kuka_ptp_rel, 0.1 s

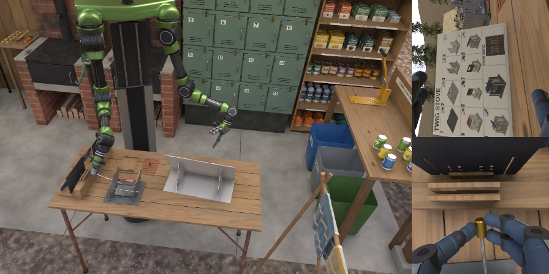R joints 5 -5 89 -37 -55 -154, 450 -353 109, -16 -33 -93, -90 43 0, 8, tips 0 -12 145, 12 13 146, -12 13 146. L joints 59 11 64 32 -92 -119, 413 420 159, 53 -81 -24, -14 20 -97, 126, tips 0 75 145, 12 -74 147, -12 -74 147. Torso joints 827. Base. Camera 1963 -233 1565, -72 28 -64, 33 94 4

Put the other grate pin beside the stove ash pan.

R: PTP_REL {A1 0.20, A2 -0.08, A3 -0.50, A4 1.03, A5 1.20, A6 0.41}
R: GRIP(0.0)
